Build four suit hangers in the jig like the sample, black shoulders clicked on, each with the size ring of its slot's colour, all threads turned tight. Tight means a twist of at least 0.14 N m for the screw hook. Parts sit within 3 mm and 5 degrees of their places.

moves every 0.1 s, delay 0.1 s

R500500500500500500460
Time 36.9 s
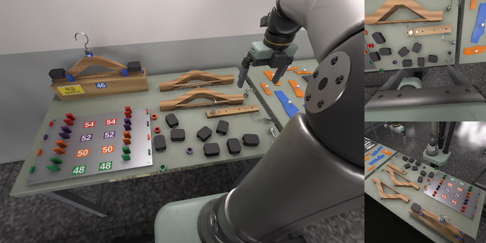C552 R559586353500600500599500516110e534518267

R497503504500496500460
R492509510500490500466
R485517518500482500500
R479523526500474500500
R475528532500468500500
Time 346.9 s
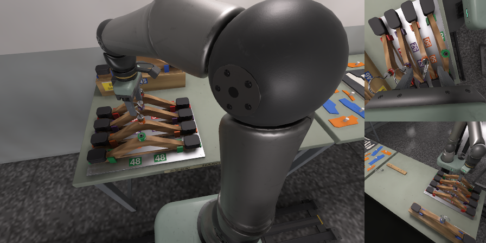C552 R459603344499600501512501401062e517521278

R500500500500442500500
R500500500501442500500
R500500500501442499500
R500500500501442499500
R500500500500442500478
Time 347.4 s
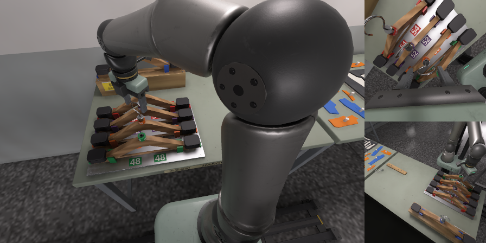C552 R459603344499600501594501466062e518521279

R500500500500442500500
R500500500501445499460
R500500500501466499460
R500500500500488500500
hold
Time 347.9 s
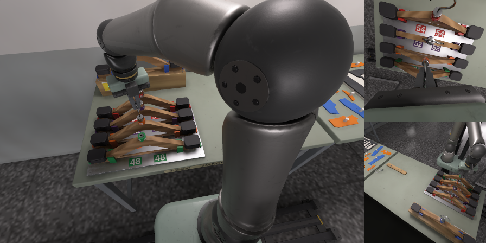C552 R459603344499600501587500549004e518521280

hold
hold
R500500500500523500505
R500500500499547500500
R500500499499555501500
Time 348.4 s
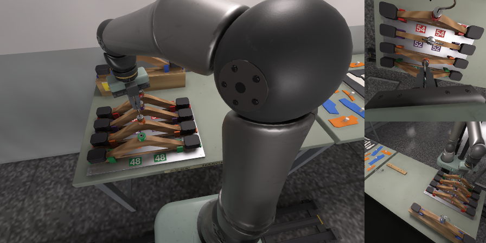C552 R459603345499600501596501527004e518521280

R500500500499555501500
R500500500499555500500
R499500500499556500500
R499500499500555500500
R500500499500553501500
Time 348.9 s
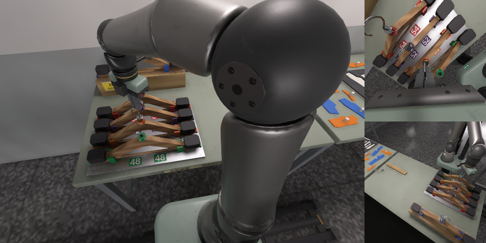C552 R459603344499600501572501430004e517521279

R499500500499545501500
R499500500499536501500
R499500500500531500500
R499500500500528500500
R499500500500518500500
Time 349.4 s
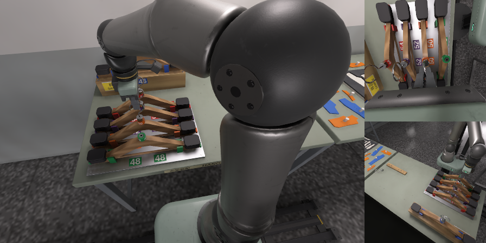C552 R459603344499600501507501400005e517521279

R499500500500507500505
hold
hold
hold
hold
R499500500500501501525
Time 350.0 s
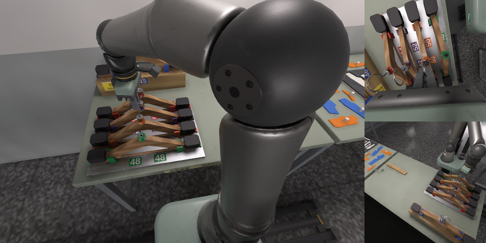C552 R459603344499600501497501400007e517521278

hold
R501500500
hold
hold
hold
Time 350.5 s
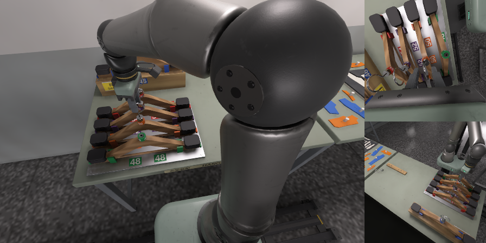C552 R459603344499600501496501400032e517521278

R500490500
R500480500
R500477500
R500480500
R500488500
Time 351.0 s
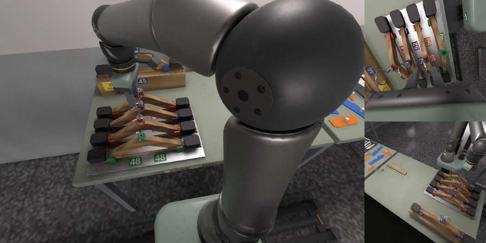C552 R459595344499600501496501400032e518520277

hold
hold
R500500500
hold
B500494500
B500485500
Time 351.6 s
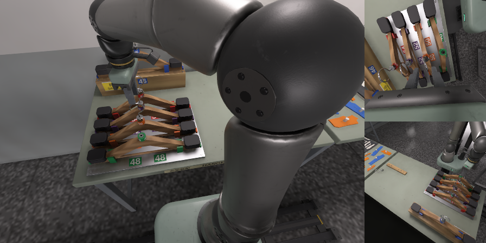C552 R459593344499600501496501400032e519520277

B500473500
B500463500
B500454500
B500446500
B501441500
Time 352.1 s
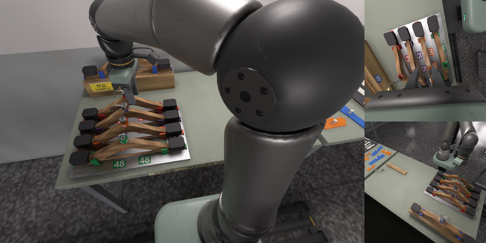C552 R459593344499600501496501400032e519520277

B501437500
B500435500
B500434501
B500436501
B500439500
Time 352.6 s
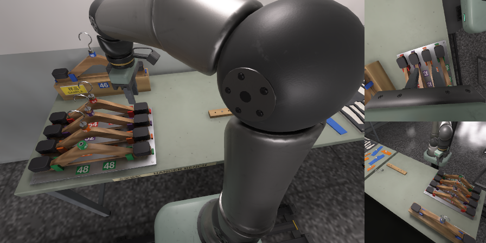C552 R459593344499600501496501400032e518520277

B501445500
B501452500
B500461500
B500470500
B500481500
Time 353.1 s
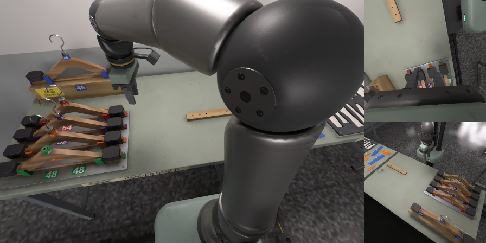C552 R459593344498600501496501400032e518520277

B500491500
hold
hold
hold
hold
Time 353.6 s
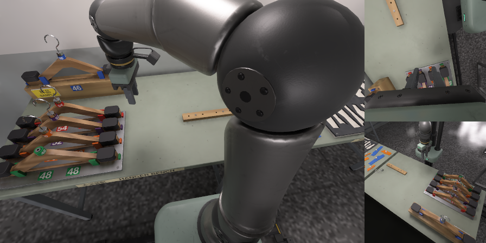C552 R459593344499600501496501400032e518520277

R503501502500490500504
R506502504499479501500
R508502505499472502500
R510503506499467502500
R511503507499465502500
